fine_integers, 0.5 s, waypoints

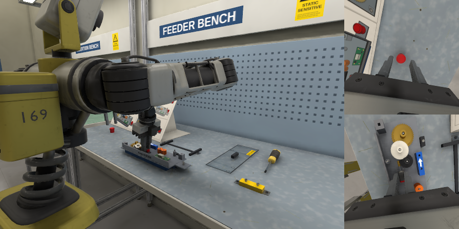R 351 8 49, 14 21 -97, 98 -15 11, 15. L 523 437 62, -3 -17 -98, -99 15 0, 45. Base. Camera -221 -506 343, 82 54 -20, 55 -83 0
35106,789,4924,-22991,-20093,-3676,1480,52284,43668,6230,19638,-22724,1675,4496,0,0,0

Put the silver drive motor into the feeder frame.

34971,680,4542,-22900,-19882,-2709,0,52281,43667,6229,19638,-22724,1674,4496,4,10,2
